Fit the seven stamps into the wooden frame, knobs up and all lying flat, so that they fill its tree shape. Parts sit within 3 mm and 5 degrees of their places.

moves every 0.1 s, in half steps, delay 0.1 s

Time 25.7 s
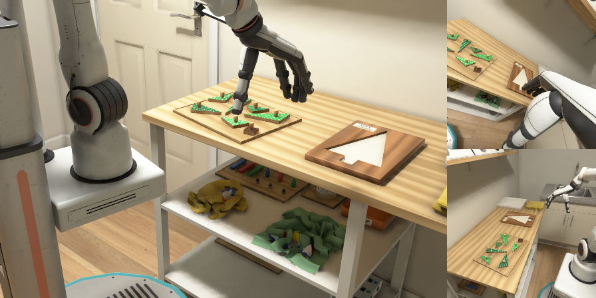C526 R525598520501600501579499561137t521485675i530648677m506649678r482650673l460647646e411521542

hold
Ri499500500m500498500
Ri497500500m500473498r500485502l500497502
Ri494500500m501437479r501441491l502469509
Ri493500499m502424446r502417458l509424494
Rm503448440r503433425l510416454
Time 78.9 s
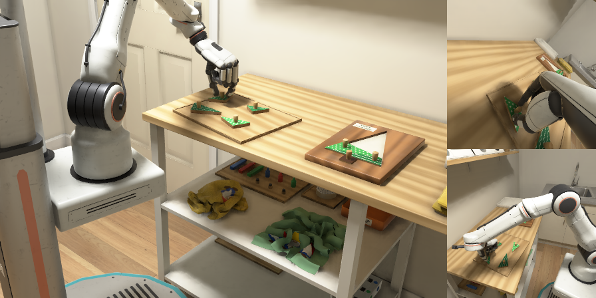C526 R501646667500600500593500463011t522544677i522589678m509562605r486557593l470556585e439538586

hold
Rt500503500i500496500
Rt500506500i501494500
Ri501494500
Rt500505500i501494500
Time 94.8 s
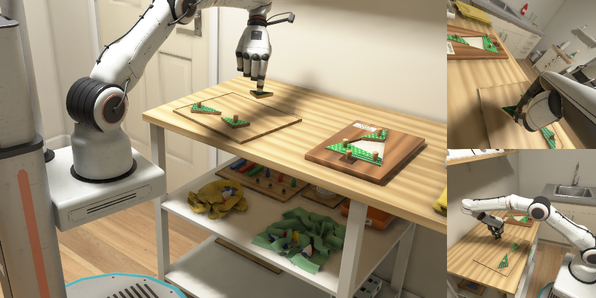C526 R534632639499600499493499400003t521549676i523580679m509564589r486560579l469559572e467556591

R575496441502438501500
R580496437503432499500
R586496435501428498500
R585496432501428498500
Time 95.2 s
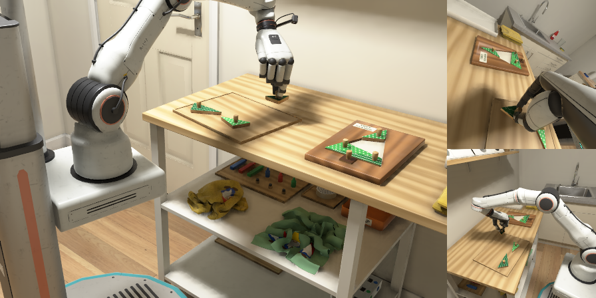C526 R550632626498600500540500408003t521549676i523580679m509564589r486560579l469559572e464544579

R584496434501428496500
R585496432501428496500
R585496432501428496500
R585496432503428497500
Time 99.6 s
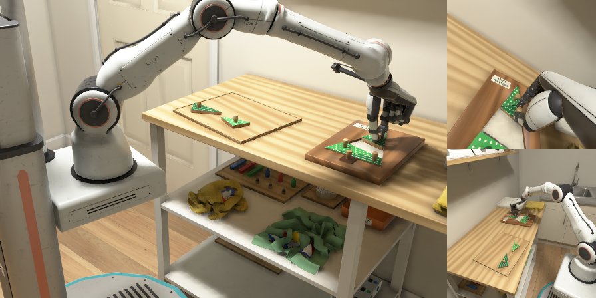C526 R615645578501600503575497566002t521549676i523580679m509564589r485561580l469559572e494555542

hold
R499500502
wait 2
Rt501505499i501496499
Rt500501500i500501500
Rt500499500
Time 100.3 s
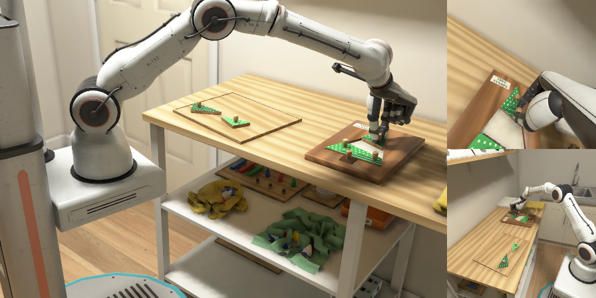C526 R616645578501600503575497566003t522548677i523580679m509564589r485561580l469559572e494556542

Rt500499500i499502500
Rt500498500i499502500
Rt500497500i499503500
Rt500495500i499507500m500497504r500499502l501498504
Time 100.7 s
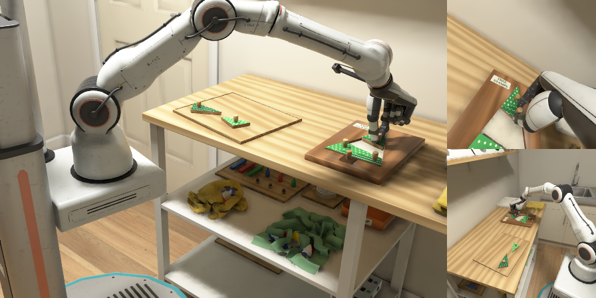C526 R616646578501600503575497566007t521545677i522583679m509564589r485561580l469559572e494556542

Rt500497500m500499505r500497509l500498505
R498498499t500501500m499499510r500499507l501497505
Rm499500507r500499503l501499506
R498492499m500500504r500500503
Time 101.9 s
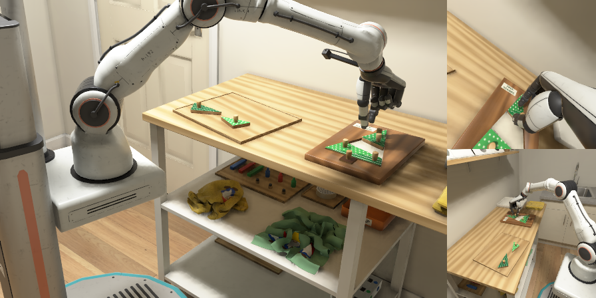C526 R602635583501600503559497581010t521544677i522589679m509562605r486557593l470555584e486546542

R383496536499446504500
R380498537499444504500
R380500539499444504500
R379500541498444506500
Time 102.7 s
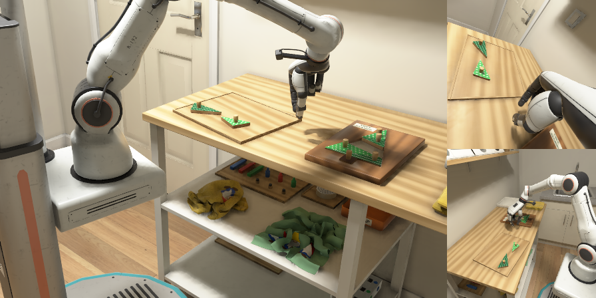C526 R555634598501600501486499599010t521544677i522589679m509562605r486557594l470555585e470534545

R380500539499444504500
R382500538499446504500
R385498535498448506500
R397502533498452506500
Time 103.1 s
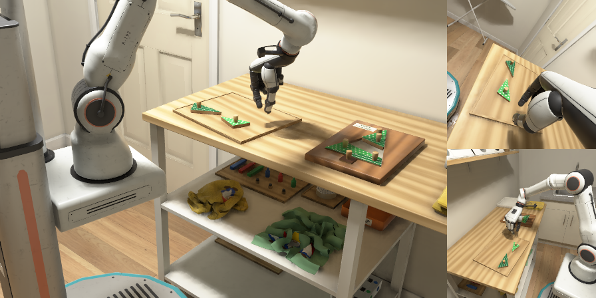C526 R529634607502600500448501585010t521544677i522589679m509562605r486557594l470555585e461530549

R417510525499460504500
R437514518499472504500
R459516512500482504500
R479512505500490504500
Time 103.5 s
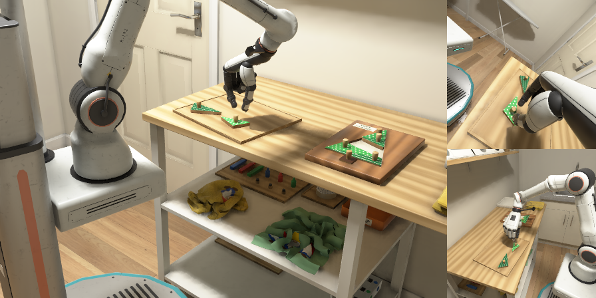C526 R513636612501600500428501569010t521544677i522589679m509562605r486557594l470555585e456528552

hold
hold
hold
R498500499500500500500
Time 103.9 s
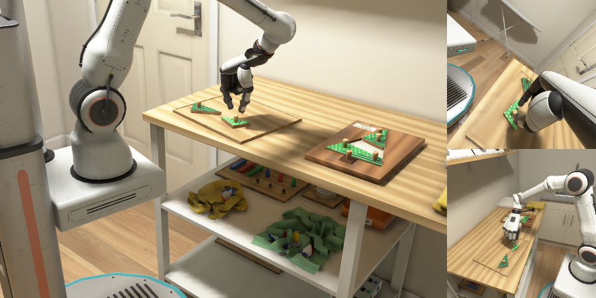C526 R512638613500600500426500567010t521544677i522589679m509562605r486557594l470555585e457529553

hold
R497508501
R499518502
R499528502
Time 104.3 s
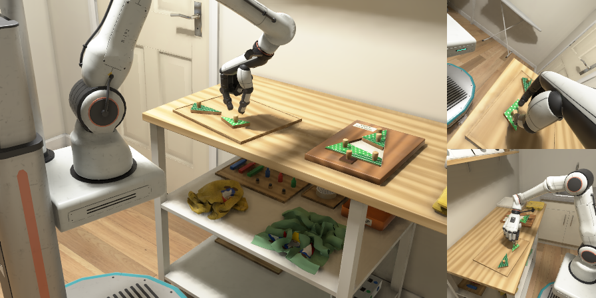C526 R512640613500600500426500567010t521544677i522589679m509562605r486557594l470555585e458529553

R498530499
R498526499
R499518497
R499508497
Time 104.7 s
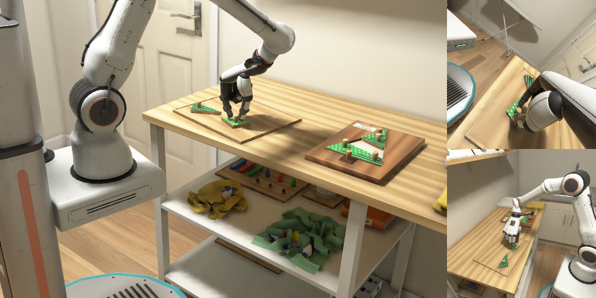C526 R511645614500600499426500567010t521544677i522589679m509562605r486557594l470555585e460531555

hold
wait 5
R501498498
hold
hold
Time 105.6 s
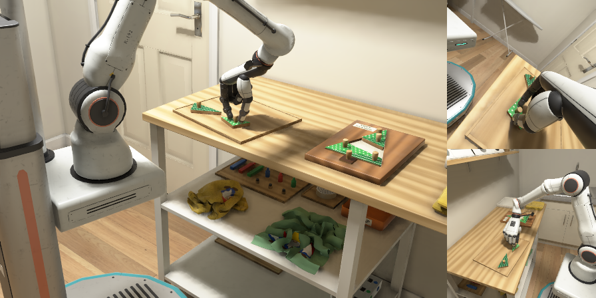C526 R512646613500600500426500567010t521544677i522589679m509562605r486557594l470555585e460531555

hold
Rt500505500i501493500
hold
Rt500505500i501492500
Rt500505500i501493500
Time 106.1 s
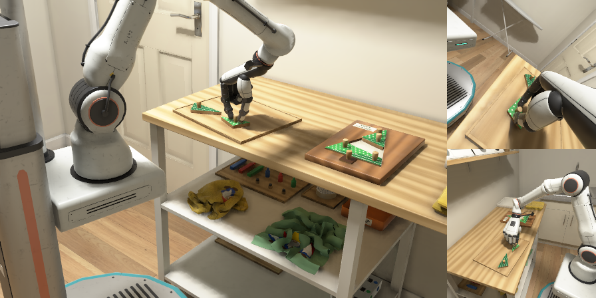C526 R512646613500600500426500567003t521548677i522583679m509562605r486557594l470555585e460531555

Rt500502499i500496498
Rt500506498i501493497m500500498r500500498l501501498
R499500497t501510497i502490496m500499495r500500496l501501496
Rt501510497r500500496
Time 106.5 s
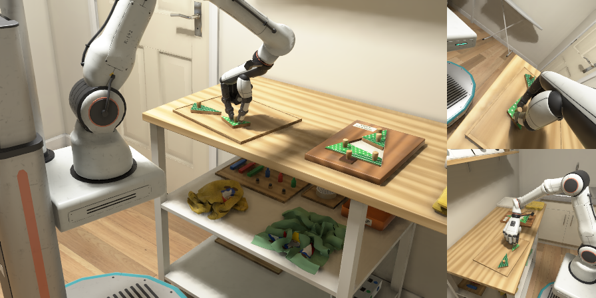C526 R512646613500600500426500567002t521549677i523581678m509562605r486557593l470555584e460531555

R498496499t501510497m500500495r500500496l501501496
R498492499i501490497m500500495r500500496l501501496
R499484497r500501496
R499470497m500500496r500501496l500501497
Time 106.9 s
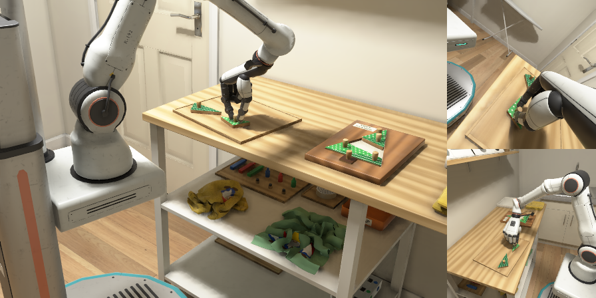C526 R512645613500600500426500567000t522550676i523581678m509561598r486557587l470557578e459530554

R500458500m500500496r500501496l500501497
R498450499
R498454499m500500496r500501497l500501497
R499466497
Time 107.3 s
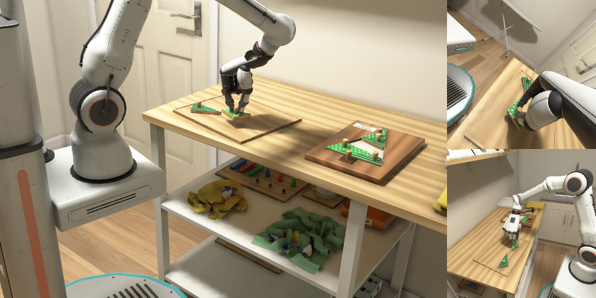C526 R512638613500600500426500567000t522550676i523581678m509561594r486558583l470558575e457529553

R500478500m500501497r499502498l500501498
hold
Rm500502498r499502499
R499500497
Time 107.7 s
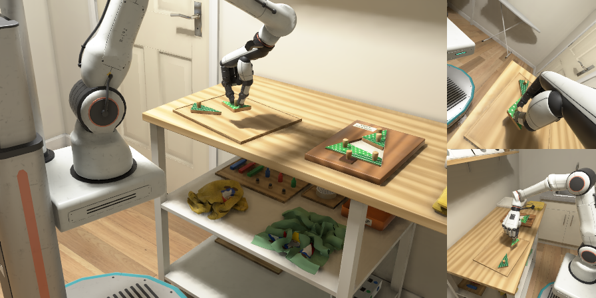C526 R512633613500600500426500567001t522550676i523581678m509563590r485560580l469559572e455528552

hold
R501498496500504500500
R509496495500510500500
R519494490500518500500
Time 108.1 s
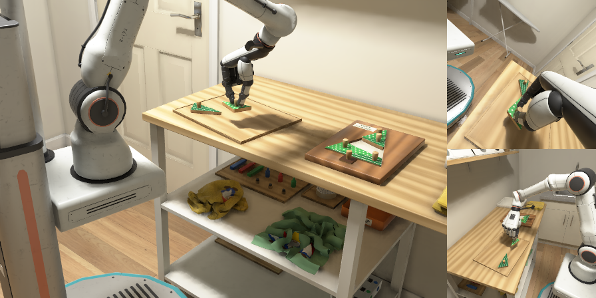C526 R513632613500600500428500569002t522550676i523581678m509564589r485561580l469559572e455528552

R531496486502530501500
R545498479503546499500
R560498474501558498500
R567496472501566498500
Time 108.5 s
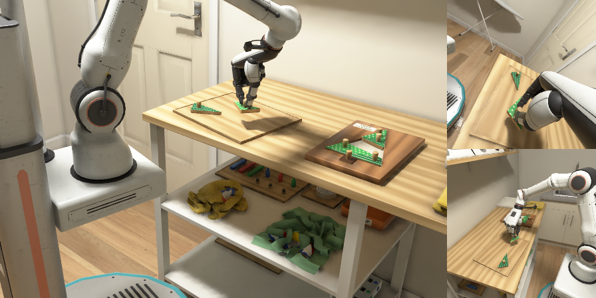C526 R522632609499600500453500588002t522550676i523581678m509564589r485561580l469559572e455527548

R570498469501570496500
R571498468501570496500
R573498468501572496500
R572496470500572494500
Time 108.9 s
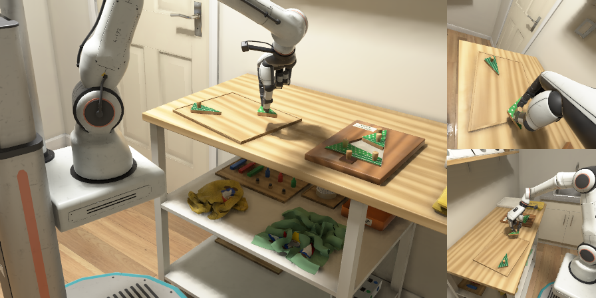C526 R538632603498600500504500600002t522550676i523581678m509564589r485561580l469559572e453526544

R572496470500572494500
R572496470500570494500
R574496469500572494500
R569496471500568494500
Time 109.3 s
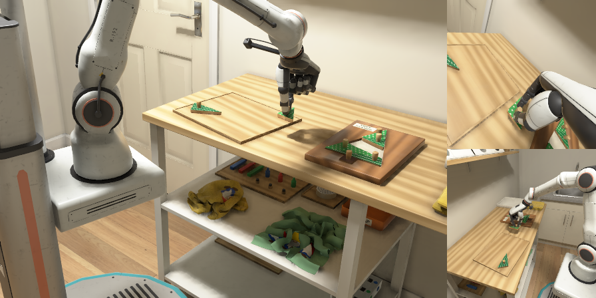C526 R554632596498600501555500584002t522550676i523581678m509564589r485561580l469559572e450525542

R563496475498562493500
R555496481498554495500
R550496483498548495500
R545496483498544493500
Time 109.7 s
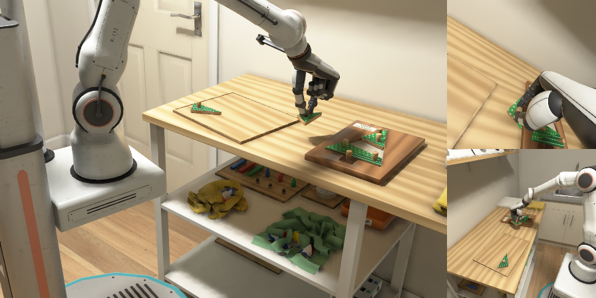C526 R566632591499600501584501554002t522550676i523581678m509564589r485561580l469559572e451525543

R542494486498540493500
R539496487500538496500
R540498486499540497500
R541498484499540497500
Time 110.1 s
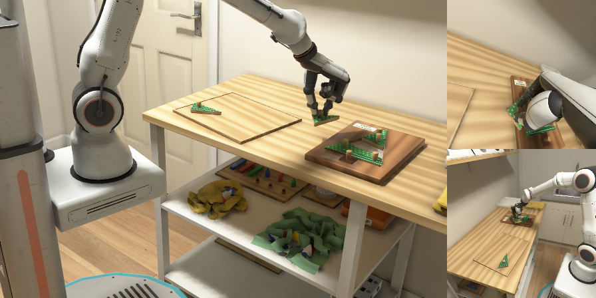C526 R576632588500600501597499526002t522550676i523581678m509564589r485561580l469559572e454527545

R545498483497544497500
R552498482496550499500
R563496477496558499500
R566496474497562497500
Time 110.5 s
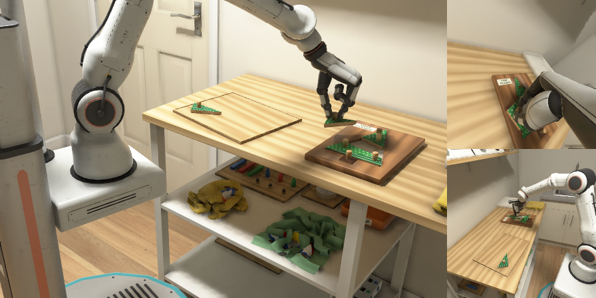C526 R587632583500600501599500489002t522550676i523581678m509564589r485561580l469559572e462531549

R566498474497564497500
R561502477497560497500
R550510481496548499500
R536520486496534499500
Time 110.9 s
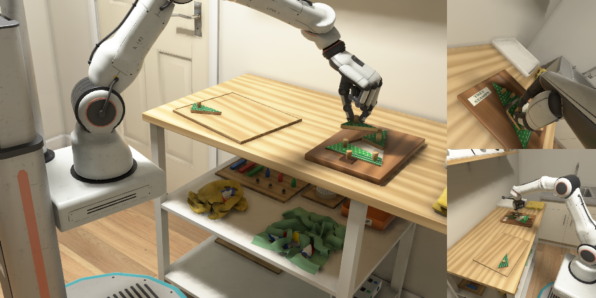C526 R600633578500600501586500448002t522550676i523581678m509564589r485561580l469559572e475540556

R521530491496522499500
R510532495496512499500
R503528499
R500518500
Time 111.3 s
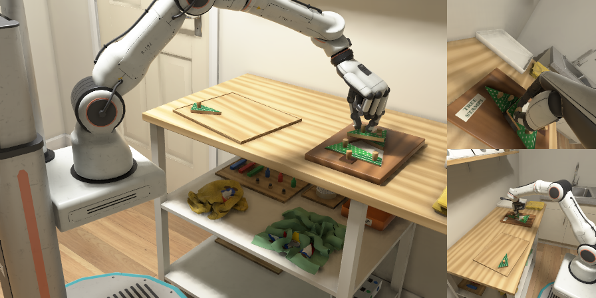C526 R603640577500600499579499439002t522550676i523581678m509564589r485561580l469559572e481546558

hold
hold
hold
R497498497
R496500494502500501500
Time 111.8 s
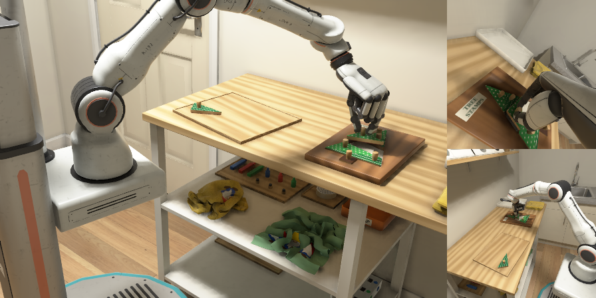C526 R603641577501600499579498439002t522550676i523581678m509564589r485561580l469559572e481546559

R498506495
R498510499
R497514501
R496512499
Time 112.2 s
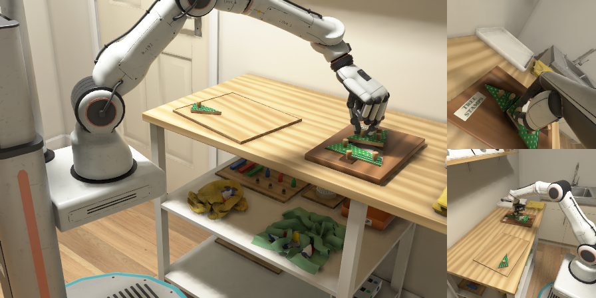C526 R603642576500600499579499439002t522550676i523581678m509564589r485561580l469559572e481546558

R496510499
R498506499
R499504502
R499502504500498500500
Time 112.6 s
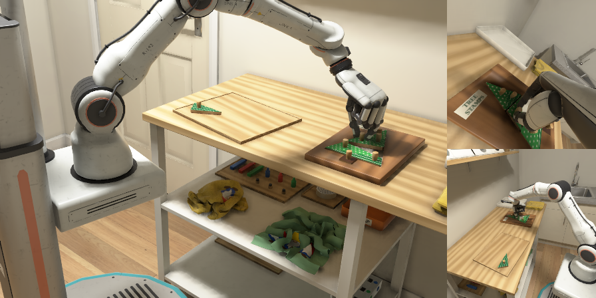C526 R603645576500600499579499439002t522550676i523581678m509564589r485561580l469559572e482546558

R499500504
R499500504500498500500
hold
hold
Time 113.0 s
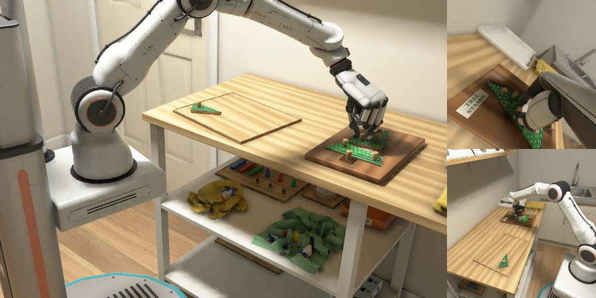C526 R603646577500600499580499440002t521550676i523581678m509564589r485561580l469559572e482547559

hold
Rt501505499i501495499
Rt500499500i500499500
Ri500501500
Rt500498500i500501500
Rt500498500i500502500
Rt500497500i499503500
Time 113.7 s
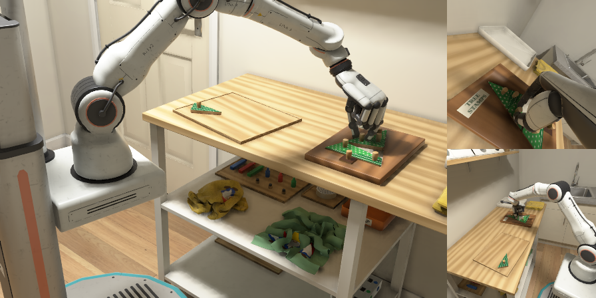C526 R603646577500600499580499440005t521547677i523583679m509564589r485561580l469559572e482547559

Rt500496500i499507499m500498506r500499502l501498504
Rt500498500i499505499m500499506r500497509l500498504
Rm499499511r500499507l501497508
Rm499500506r500499503l500499505
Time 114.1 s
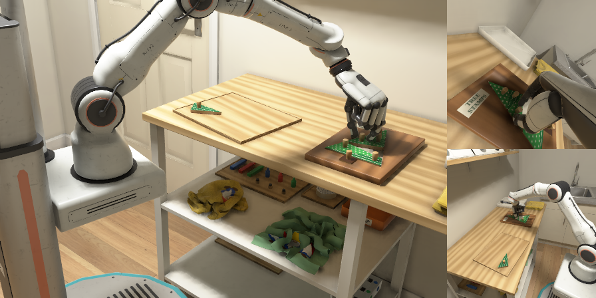C526 R603646577500600499580499440011t521544677i522589678m509562596r485558587l469557577e482547559

R498492499i500499500m499501505r500500503l501500504
R498484499m500500503l501500502
R496472500500496500500m500500503r500500503l501500502
R490462505500492500500m500500503r500500503l500500502
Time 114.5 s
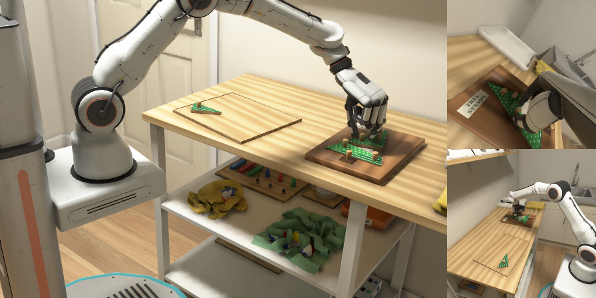C526 R603643577500600499581499441010t521544677i522589678m509562602r486558590l469556582e481546558

R477456510500484500500m500500503r500500503l500500502
R460458521500472500500r500499502
R439470530500458500500r500499502l501499501
R423484538502444501500
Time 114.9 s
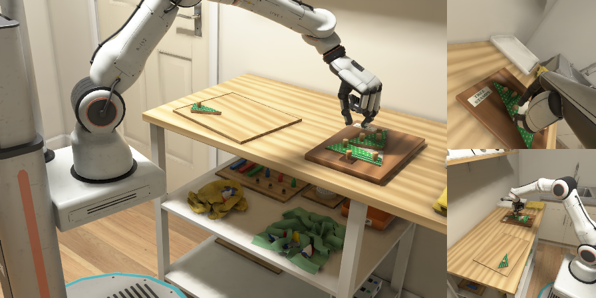C526 R595635582501600499591499459010t521544677i522589678m509562605r486557593l469556584e471537555

R412494543502436501500
R409496546502432501500
R412498543502436501500
R423500538503444503500
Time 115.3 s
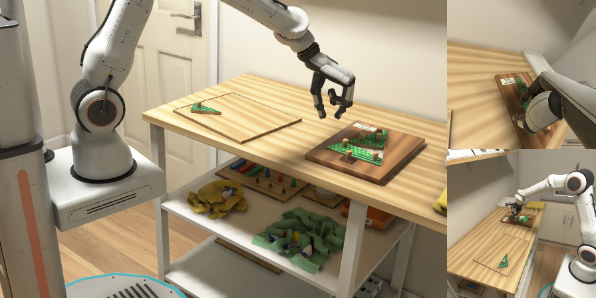C526 R576634592502600498600498507010t521544677i522589678m509562605r486557594l470555584e456528549

R431500533503450503500
R439498530504454501500
R442498529504458501500
R444498528503458503500
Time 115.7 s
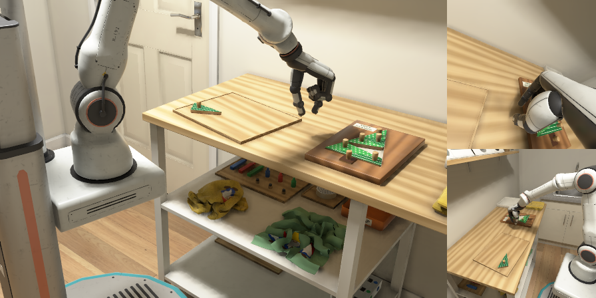C526 R563634599502600499591499541010t521544677i522589678m509562605r486557594l470555584e448525546

R442500529500458504500
R439500530500456504500
R436500533503452503500
R430500537503448503500
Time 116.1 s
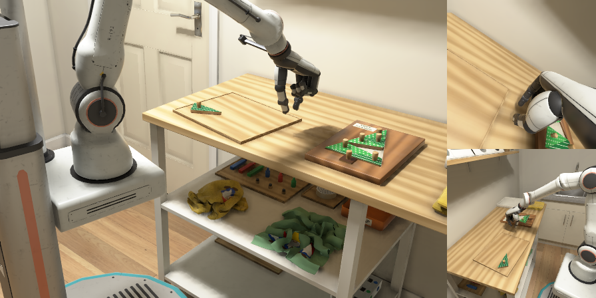C526 R550635606501600499572500569010t521544677i522589678m509562605r486557594l470555584e444523544

R424500541503442503500
R414500544500436504500
R406500547500430504500
R402498552502426505500
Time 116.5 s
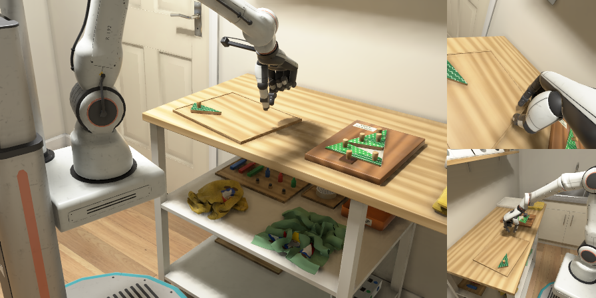C526 R535635614502600499539500592010t521544677i522589678m509562605r486557594l470555584e442523544

R402498552502426505500
R402500552500426506500
R403500550500426506500
R402500552500426506500
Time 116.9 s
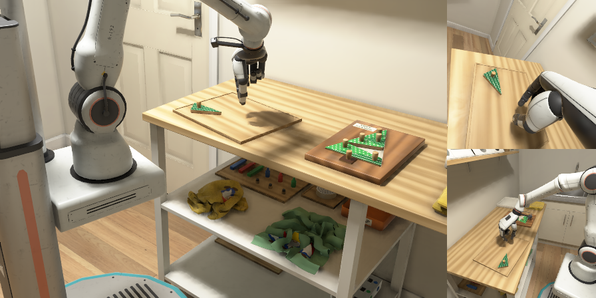C526 R511634627502600499478501598010t521544677i522589678m509562605r486557594l470555584e443524548

R403500550500428506500
R406500549500430506500
R411500547500432504500
R424506541500442504500
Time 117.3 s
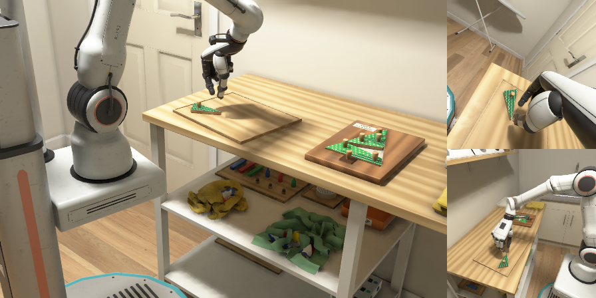C526 R491634638502600500432501573010t521544677i522589678m509562605r486557594l470555584e446526556

R438512532500454504500
R460516521500470504500
R476516512499482504500
R488508504499492504500
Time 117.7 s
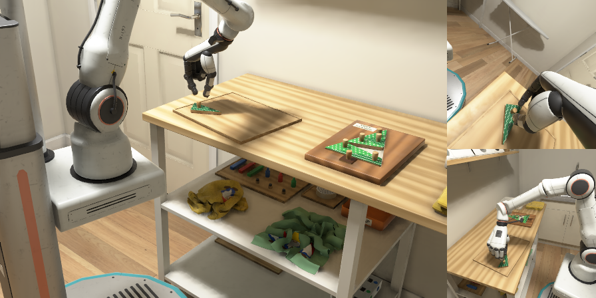C526 R482637643501600500416501555010t521544677i522589678m509562605r486557594l470555584e447528561

hold
hold
hold
R500510500
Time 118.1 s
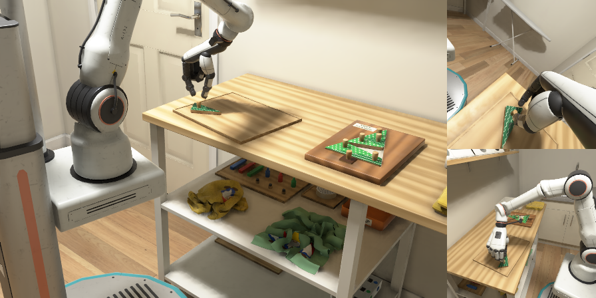C526 R481638644500600500415500553010t521544677i522589678m509562605r486557594l470555584e448528563

R499520502
R499528502
R500530500
R499524497
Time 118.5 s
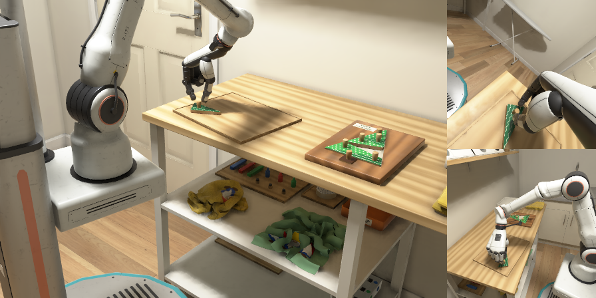C526 R481644644500600499415500553010t521544677i522589678m509562605r486557594l470555584e450530565

R499518497
R499508497
hold
hold
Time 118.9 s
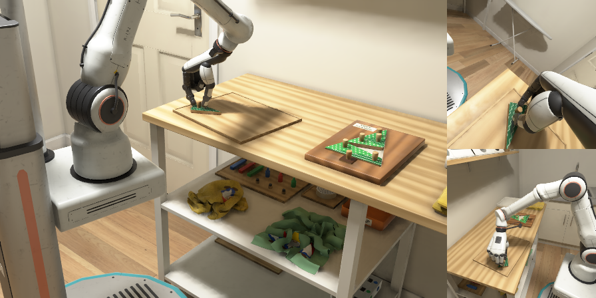C526 R481646644500600499415500553010t521544677i522589678m509562605r486557594l470555584e451531566

hold
Rt500503500i500497500
Rt500505500i500495500
Rt500505500i500495500
Rt500505500i500495500
